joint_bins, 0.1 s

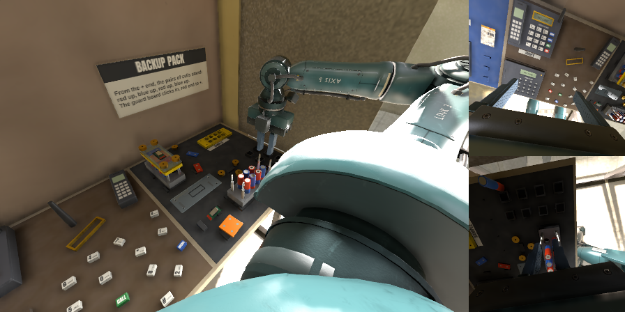R joints 61 111 -58 123 -79 88 -74, 268 -464 118, 1 0 -100, -100 2 -1, 23. L joints 126 25 -103 82 -58 97 -124, 467 105 283, 0 0 -100, 0 -100 0, 110. Torso joints 262. Base. Head -53 39. Camera 81 -68 439, 47 -62 -63, -80 -61 0

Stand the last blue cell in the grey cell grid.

126 120 130 109 125 132 105 53 128 128 128 128 128 128 128 255 128 128 128 128 128 128
